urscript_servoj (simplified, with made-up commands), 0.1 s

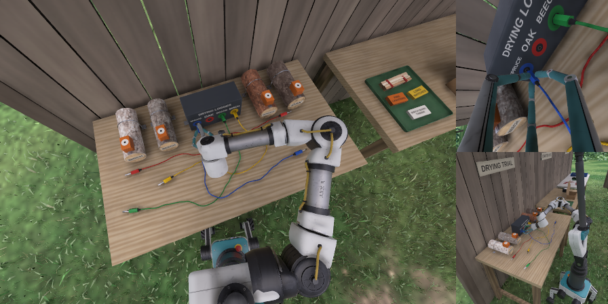R joints 119 25 -100 118 -136 74 91, 668 58 62, 80 20 -57, -56 -12 -82, 13, tips 0 -10 198, 12 7 199, -13 7 199. Torso joints 179. Base. Camera 238 -13 848, 35 -5 -93, -15 -99 0
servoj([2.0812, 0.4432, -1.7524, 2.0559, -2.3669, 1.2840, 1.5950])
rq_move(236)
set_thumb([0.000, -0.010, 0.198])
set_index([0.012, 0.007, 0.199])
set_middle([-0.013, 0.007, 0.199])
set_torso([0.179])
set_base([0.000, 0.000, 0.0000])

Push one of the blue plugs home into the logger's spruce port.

servoj([2.0818, 0.4405, -1.7535, 2.0473, -2.3673, 1.2797, 1.5928])
rq_move(255)
set_thumb([0.000, -0.009, 0.198])
set_index([0.002, 0.003, 0.195])
set_middle([-0.002, 0.003, 0.195])
set_base([0.000, 0.000, 0.0004])
